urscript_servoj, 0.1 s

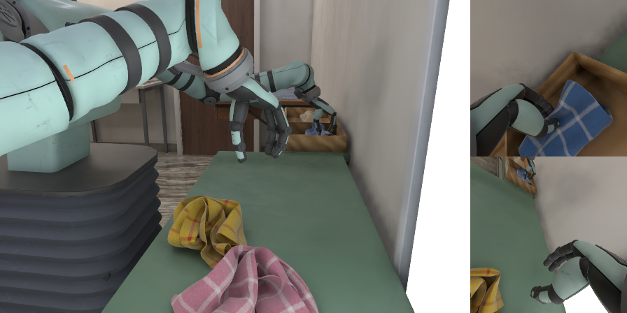R joints 48 66 -28 129 95 -87 48, 443 -176 154, 0 0 -100, 75 66 0, 38, tips 12 14 105, 18 65 105, 3 65 106. L joints 39 50 -2 69 73 -84 23, 593 476 34, -9 0 -100, -100 -3 9, 3, tips 14 -33 103, 17 -49 105, 3 -50 104. Torso joints 225. Base. Camera 489 -668 297, -15 95 -29, 99 15 -1
servoj([0.8353, 1.1555, -0.4906, 2.2444, 1.6643, -1.5228, 0.8413]) # right
rq_move(134) # right
set_thumb([0.012, 0.014, 0.105]) # right
set_index([0.018, 0.065, 0.105]) # right
set_middle([0.003, 0.065, 0.106]) # right
servoj([0.6785, 0.8770, -0.0392, 1.2034, 1.2681, -1.4732, 0.3931]) # left
rq_move(245) # left
set_thumb([0.014, -0.033, 0.103]) # left
set_index([0.017, -0.049, 0.105]) # left
set_middle([0.003, -0.050, 0.104]) # left
set_torso([0.225])
set_base([0.000, 0.000, 0.0000])

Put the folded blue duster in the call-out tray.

servoj([0.8368, 1.1546, -0.4915, 2.2438, 1.6645, -1.5237, 0.8421]) # right
set_middle([0.003, 0.065, 0.105]) # right
servoj([0.6645, 0.8774, -0.0325, 1.2131, 1.2692, -1.4594, 0.3830]) # left
rq_move(255) # left
set_thumb([0.014, -0.041, 0.100]) # left
set_index([0.017, -0.043, 0.103]) # left
set_middle([0.003, -0.048, 0.103]) # left
set_base([0.000, 0.000, 0.0001])
